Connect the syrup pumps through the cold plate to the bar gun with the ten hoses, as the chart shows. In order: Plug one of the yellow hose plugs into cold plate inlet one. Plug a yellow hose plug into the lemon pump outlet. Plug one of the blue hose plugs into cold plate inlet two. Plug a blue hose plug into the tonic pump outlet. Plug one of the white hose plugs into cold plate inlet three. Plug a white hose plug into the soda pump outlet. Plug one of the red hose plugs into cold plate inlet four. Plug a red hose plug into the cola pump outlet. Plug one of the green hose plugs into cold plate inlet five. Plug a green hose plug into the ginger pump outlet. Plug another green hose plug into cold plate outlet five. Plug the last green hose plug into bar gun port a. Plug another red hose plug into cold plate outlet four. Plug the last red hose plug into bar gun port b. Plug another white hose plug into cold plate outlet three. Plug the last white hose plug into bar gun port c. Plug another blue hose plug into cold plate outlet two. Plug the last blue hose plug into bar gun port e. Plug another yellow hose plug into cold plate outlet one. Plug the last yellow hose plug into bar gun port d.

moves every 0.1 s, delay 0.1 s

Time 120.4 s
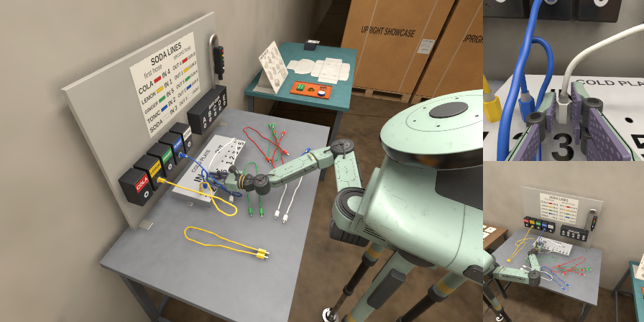C542 R465710459408517536536497593022e606675457

hold
hold
R505500498
R509499496500500500500
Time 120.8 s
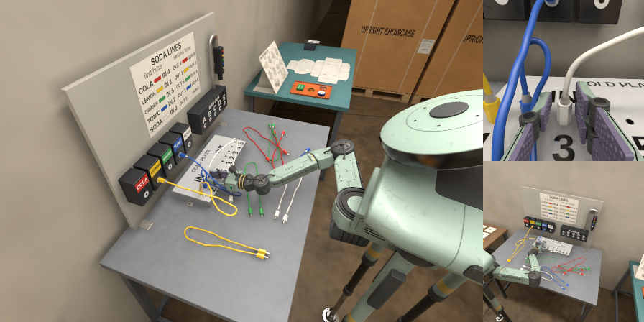C542 R466710458408516536536497593028e607675456

R507499497e512515497
Re511535495
Re511542494
Re508541492
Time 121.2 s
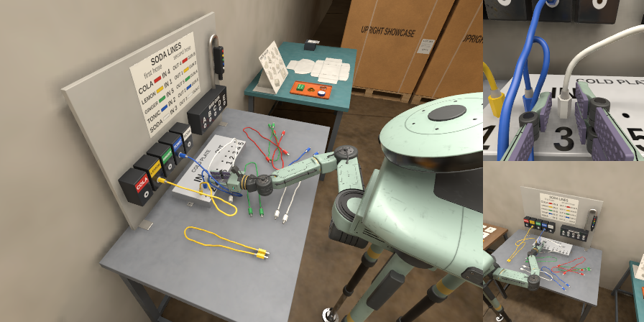C542 R468710458408517536536497593028e610682455

Re506543490
Re504541489
Re502542487
Re500541486
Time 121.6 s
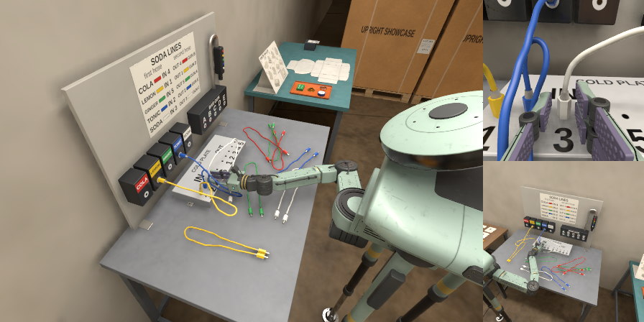C542 R468710458408517536536497593028e613698451

Re498540484
Re497539483
Re495539481
R504500498499500498504e498529484
